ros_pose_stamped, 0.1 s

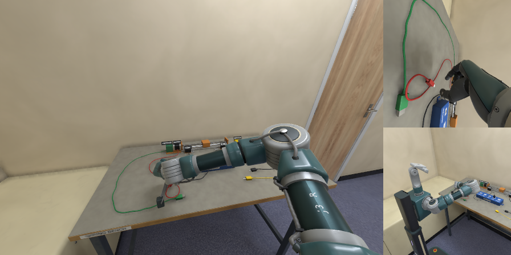R 628 -63 73, 49 -41 -77, 64 77 0, 15, tips 15 26 125, 15 69 125, 6 43 74, -10 40 66, -21 39 59. Base. Head -17 23. Camera 143 -30 522, 88 -27 -39, -29 -96 0
pose: {position: {x: 0.6277, y: -0.0628, z: 0.0733}, orientation: {x: 0.320, y: 0.884, z: -0.117, w: 0.321}}
gripper: {position: 0.0154}
thumb: {thumb_x: 0.0149, thumb_y: 0.0255, thumb_z: 0.1245}
index: {index_x: 0.0154, index_y: 0.0686, index_z: 0.1253}
middle: {middle_x: 0.0061, middle_y: 0.0433, middle_z: 0.0737}
ring: {ring_x: -0.0100, ring_y: 0.0398, ring_z: 0.0661}
little: {little_x: -0.0211, little_y: 0.0387, little_z: 0.0593}
base: {forward: 0.0000, left: 0.0000, turn_left: 0.000}
head: {pan: -0.296, tilt: 0.395}

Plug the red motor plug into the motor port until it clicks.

pose: {position: {x: 0.6321, y: -0.0608, z: 0.0659}, orientation: {x: 0.321, y: 0.884, z: -0.117, w: 0.320}}
gripper: {position: 0.0152}
thumb: {thumb_x: 0.0151, thumb_y: 0.0254, thumb_z: 0.1245}
index: {index_x: 0.0154, index_y: 0.0687, index_z: 0.1253}
middle: {middle_x: 0.0060, middle_y: 0.0435, middle_z: 0.0740}
ring: {ring_x: -0.0100, ring_y: 0.0399, ring_z: 0.0661}
little: {little_x: -0.0208, little_y: 0.0386, little_z: 0.0592}
head: {pan: -0.295, tilt: 0.393}
